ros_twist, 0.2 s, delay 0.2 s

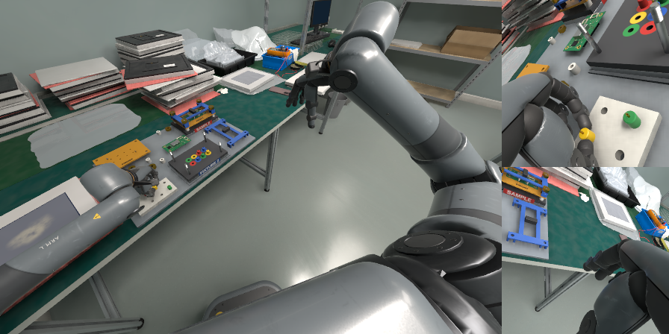R 504 -291 264, 0 0 -100, 100 0 0, 96, tips 17 -13 122, 29 106 123, 6 107 125, -18 107 121. L 550 212 22, 3 0 -100, -100 1 -3, 2, tips 17 -31 108, 25 -56 110, 6 -44 75, -13 -40 66. Base. Camera 125 -23 526, 63 -19 -75, -29 -96 0

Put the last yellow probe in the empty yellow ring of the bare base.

right_twist: {linear: {x: 0.000, y: 0.000, z: 0.000}, angular: {x: 0.00, y: 0.00, z: 0.00}}
right_gripper: {position: 0.096}
right_thumb: {thumb_x: 0.000, thumb_y: 0.000, thumb_z: 0.000}
right_index: {index_x: 0.000, index_y: 0.000, index_z: 0.000}
right_middle: {middle_x: 0.000, middle_y: 0.000, middle_z: 0.000}
right_ring: {ring_x: 0.000, ring_y: 0.000, ring_z: 0.000}
left_twist: {linear: {x: 0.001, y: 0.000, z: 0.054}, angular: {x: 0.00, y: 0.00, z: 0.00}}
left_gripper: {position: 0.000}
left_thumb: {thumb_x: 0.000, thumb_y: -0.007, thumb_z: -0.002}
left_index: {index_x: 0.000, index_y: 0.007, index_z: -0.002}
left_middle: {middle_x: 0.000, middle_y: 0.000, middle_z: -0.008}
left_ring: {ring_x: 0.000, ring_y: 0.001, ring_z: -0.007}
cmd_vel: {linear: {x: 0.000, y: 0.000}, angular: {z: 0.00}}
